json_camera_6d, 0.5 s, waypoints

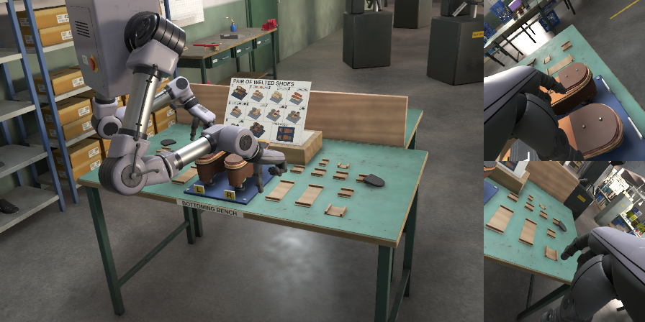R 90 60 1390, 21 86 47, 70 -46 55, 55, tips 15 -1 124, 25 94 125, 5 43 74, -11 40 66, -27 38 59. L -144 -86 1820, 4 93 37, -93 -10 35, 71, tips 15 12 123, 26 -105 124, 5 -43 75, -11 -40 66, -27 -38 59. Base. Camera 837, -7 -91 -40
{"right": {"position": [0.090, 0.060, 1.390], "rotation": [-0.685, -0.214, 0.696, 0.699, -0.463, 0.545], "gripper": 0.055, "thumb": [0.015, -0.001, 0.124], "index": [0.025, 0.094, 0.125], "middle": [0.005, 0.043, 0.074], "ring": [-0.011, 0.040, 0.066], "little": [-0.027, 0.038, 0.059]}, "left": {"position": [-0.144, -0.086, 1.820], "rotation": [-0.362, 0.356, -0.861, -0.931, -0.099, 0.350], "gripper": 0.071, "thumb": [0.015, 0.012, 0.123], "index": [0.026, -0.105, 0.124], "middle": [0.005, -0.043, 0.075], "ring": [-0.011, -0.040, 0.066], "little": [-0.027, -0.038, 0.059]}, "base": [0.000, 0.000, 0.000]}

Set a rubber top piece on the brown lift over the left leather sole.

{"right": {"position": [0.090, 0.060, 1.390], "rotation": [-0.685, -0.214, 0.696, 0.699, -0.463, 0.545], "gripper": 0.056, "thumb": [0.015, -0.002, 0.124], "index": [0.025, 0.095, 0.125], "middle": [0.005, 0.043, 0.074], "ring": [-0.011, 0.040, 0.066], "little": [-0.027, 0.037, 0.059]}, "left": {"position": [-0.144, -0.086, 1.820], "rotation": [-0.362, 0.356, -0.861, -0.931, -0.099, 0.350], "gripper": 0.071, "thumb": [0.015, 0.012, 0.123], "index": [0.026, -0.105, 0.125], "middle": [0.005, -0.043, 0.074], "ring": [-0.012, -0.040, 0.066], "little": [-0.028, -0.037, 0.059]}, "base": [0.032, 0.023, 0.034]}
